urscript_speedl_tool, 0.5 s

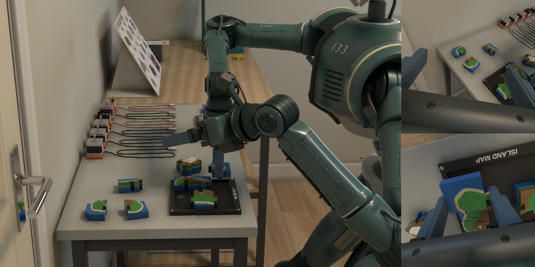R 44 613 1390, -1 100 0, 5 0 -100, 57. L -19 427 1115, -72 40 57, 65 10 76, 110. Base. Camera 673, 0 35 94, 100 0 0

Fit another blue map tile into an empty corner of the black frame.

speedl(in_tool([0.000, 0.002, 0.005, 0.00, 0.00, 0.01]), a=5) # right
rq_move(143) # right
speedl(in_tool([0.000, 0.000, 0.000, 0.00, 0.00, 0.00]), a=5) # left
rq_move(0) # left
set_base([0.000, 0.000, 0.000])
